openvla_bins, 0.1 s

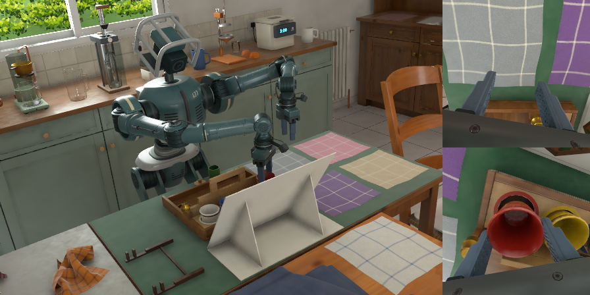R 162 106 1667, 9 91 41, -43 40 -81, 64. L 269 -52 1832, 9 91 42, 36 36 -86, 54. Base. Camera 901, -9 -91 -41

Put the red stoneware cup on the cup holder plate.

128 133 130 128 128 128 142 128 128 128 128 128 128 125 128 128 128
